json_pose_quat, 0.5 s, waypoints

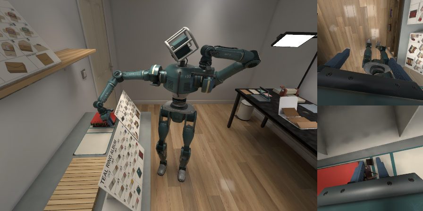R 330 -525 885, -14 35 -93, 94 34 -1, 32. L 313 163 1317, 0 0 -100, 0 -100 0, 110. Base. Camera 1178 139 1649, -84 -24 -50, -28 96 2
{"right": {"position": [0.330, -0.525, 0.885], "rotation": [0.160, -0.564, -0.803, -0.107], "gripper": 0.032}, "left": {"position": [0.313, 0.163, 1.317], "rotation": [0.000, 1.000, 0.001, 0.000], "gripper": 0.110}, "base": [0.000, 0.000, 0.000]}

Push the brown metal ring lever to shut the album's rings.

{"right": {"position": [0.330, -0.525, 0.866], "rotation": [0.160, -0.564, -0.803, -0.108]}}
